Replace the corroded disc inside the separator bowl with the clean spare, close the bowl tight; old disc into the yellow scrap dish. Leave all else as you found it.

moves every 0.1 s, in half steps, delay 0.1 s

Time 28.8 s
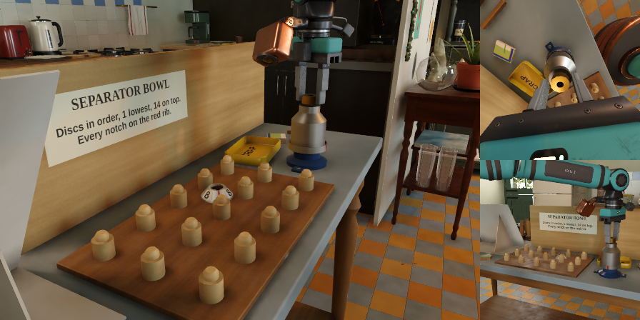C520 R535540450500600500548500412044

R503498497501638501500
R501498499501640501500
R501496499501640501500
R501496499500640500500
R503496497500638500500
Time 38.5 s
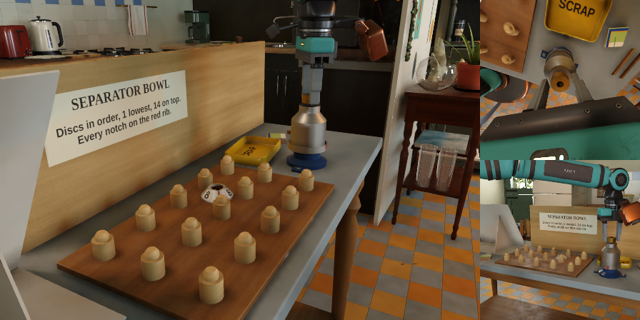C520 R535540450499600501498499600044

R501498499499634501500
R503498497499612501500
R503496497500584500500
R501498496500550500500
R500498497500524500460
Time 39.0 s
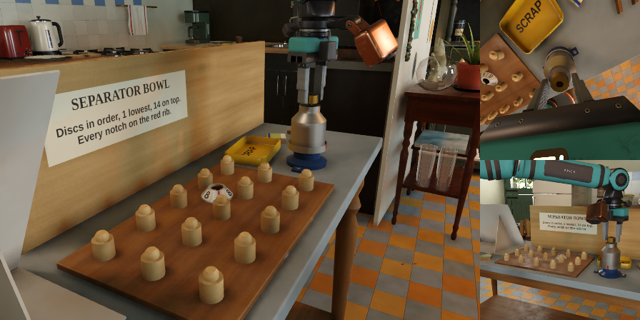C520 R535540449500600500576500565044

R500498497500508500460
R501496499500502500460
R501496499500500500490
R501496499500498500490
R501496499500486500490
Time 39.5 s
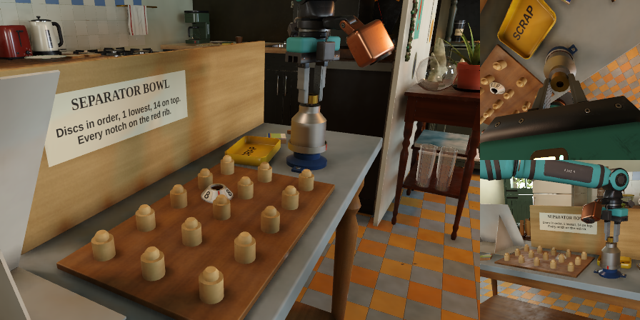C520 R535540449500600500582500557032

R501496499500470500500
R501496499500438500500
R501496499500406500500
R501496499500380500500
R501496499500368500500
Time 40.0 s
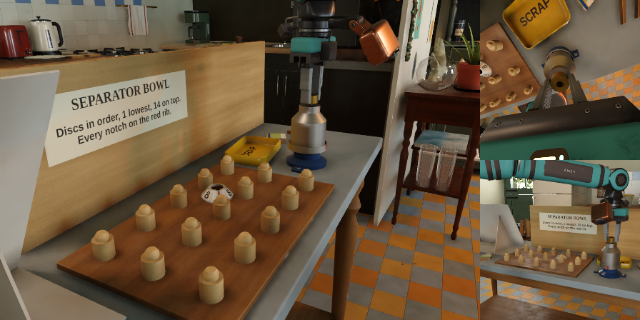C520 R535540449500600500547500589032

R501496499500364500500
R500494497500364500500
R500494497500364500500
R500494497500362500500
R501494496500362500500
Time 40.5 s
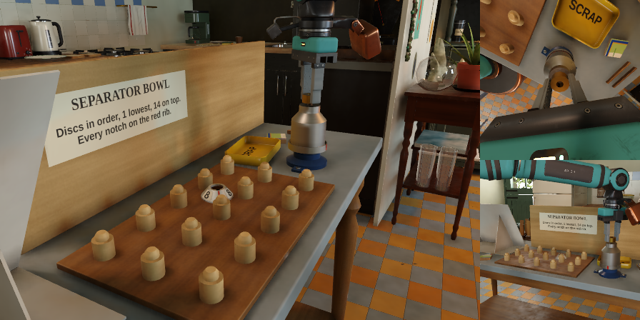C520 R535540450500600500460500592032

R501494496500362500500
R501494496500362500500
R501494496500362500500
R501494496500362500500
R501492496500362500500
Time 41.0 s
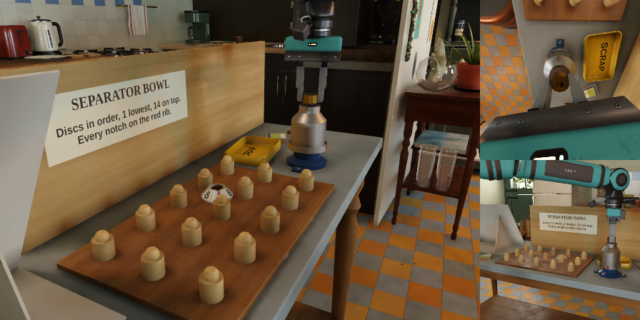C520 R535540450500600500401500515032

R501492496501362501500
R501492496501362501500
R503492497501364501500
R503492497500364500500
R503492497500362500500
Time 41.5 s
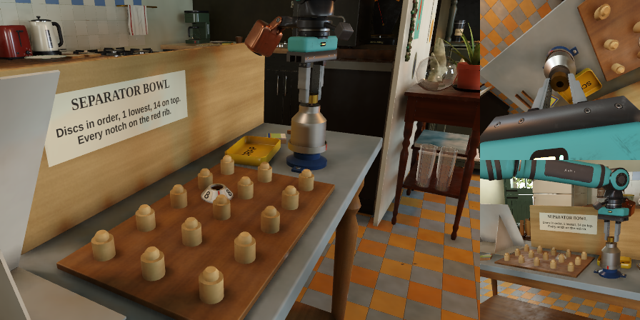C520 R535540450500600500434500425032

R503492497500362500500
R503490497500362500500
R503490497500362500500
R503490497501362501500
R503490497500362500500
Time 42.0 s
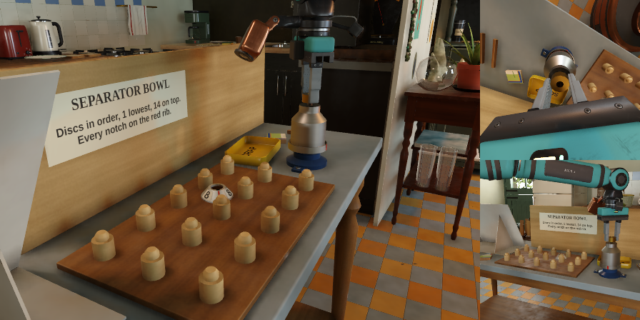C520 R535540450500600500529500404032

R503490497500362500500
R503490497500364500500
R503490497500368500500
R503490497500388500500
R501496499500414500500
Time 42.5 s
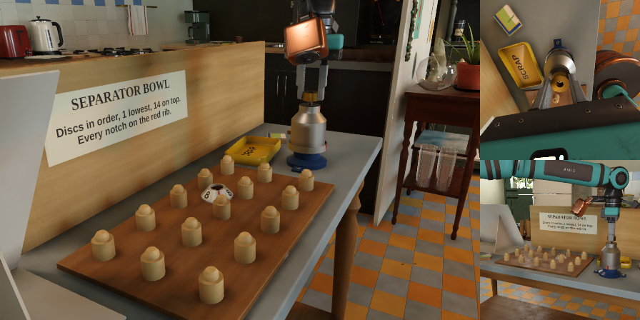C520 R535539449500600500596500471032

R501498499500448500500
R501498499500474500500
hold
hold
hold
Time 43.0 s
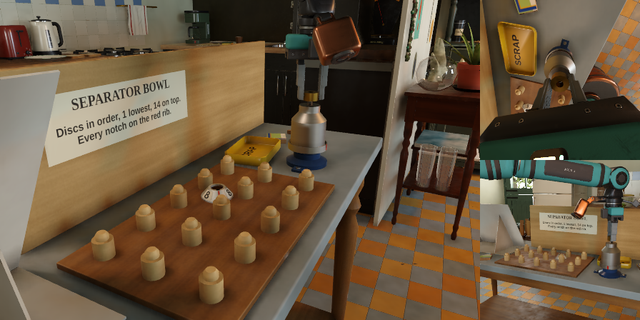C520 R535539450500600500600500502032

hold
hold
hold
R501496496
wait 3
R501484496
R498474493500506500500
R491470478500524500500
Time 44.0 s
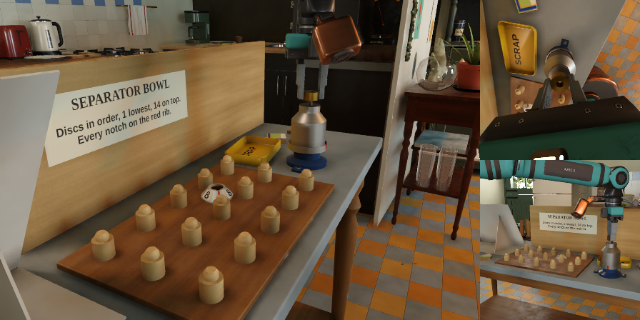C520 R535537449500600500600500501032

R482480458500546500500
R468508432500572500500
R459538409500594500500
R452558397501608501500
R452568391501616501500
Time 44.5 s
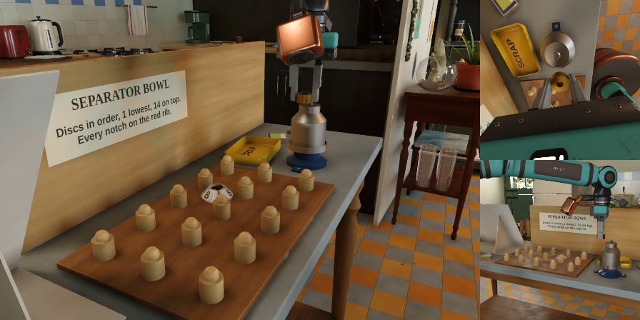C520 R529539438501600500591500458032

R450570390500618503500
R450572390500618503500
R450574392500616503500
R453574398499610501500
R462578415499590501500
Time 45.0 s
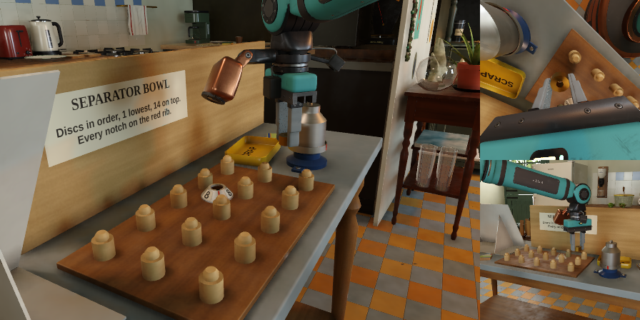C520 R518556413501600500520500402032

R473580436500568503500
R485572461500540503500
R492558479
R497538492500506500500
R500522497
